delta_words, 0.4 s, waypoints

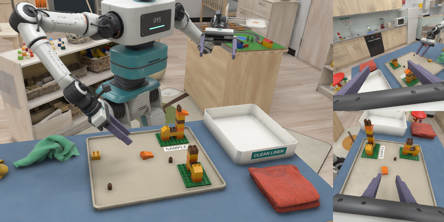R -120 661 993, 64 75 15, 24 0 -97, 48. L 240 434 1323, -14 34 -93, -99 1 15, 128. Base. Camera 783, 2 48 88, 100 -4 0

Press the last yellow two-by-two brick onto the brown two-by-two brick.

R left 121 down 38 away 18 tipnear 1 ccw 1 tipleft 3 L right 0 tipaway 0 B500500500
